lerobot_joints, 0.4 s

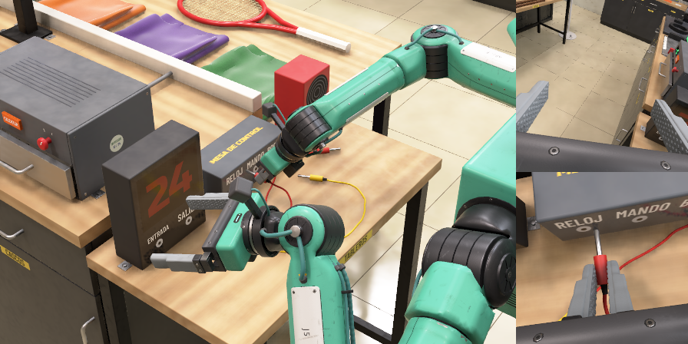R joints 85 18 -95 97 -129 80 85, 656 9 935, 55 0 -83, 0 -100 0, 12. L joints -19 67 70 143 60 -85 -136, 407 514 1260, 92 27 -29, 31 -95 9, 110. Torso joints 624. Base. Camera -249 1131 2040, 51 -62 -60, -78 -62 -2
{"right_j1.pos": 85.2, "right_j2.pos": 17.6, "right_j3.pos": -95.1, "right_j4.pos": 97.4, "right_j5.pos": -129.3, "right_j6.pos": 79.8, "right_j7.pos": 85.1, "right_grip.pos": 11, "left_j1.pos": -19.0, "left_j2.pos": 66.7, "left_j3.pos": 69.9, "left_j4.pos": 142.7, "left_j5.pos": 59.6, "left_j6.pos": -85.1, "left_j7.pos": -136.4, "left_grip.pos": 100, "t1.pos": 623.5, "forward.pos": 0.0, "left.pos": 0.0, "turn_left.pos": 0.0}

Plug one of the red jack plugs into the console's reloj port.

{"right_j1.pos": 83.8, "right_j2.pos": 16.3, "right_j3.pos": -95.7, "right_j4.pos": 95.6, "right_j5.pos": -130.6, "right_j6.pos": 78.8, "right_j7.pos": 85.4, "right_grip.pos": 0, "left_j1.pos": -19.1, "left_j2.pos": 66.7, "left_j3.pos": 69.9, "left_j4.pos": 142.6, "left_j5.pos": 59.5, "left_j6.pos": -85.1, "left_j7.pos": -136.5, "left_grip.pos": 100, "t1.pos": 623.5, "forward.pos": 0.0, "left.pos": 0.0, "turn_left.pos": 0.0}
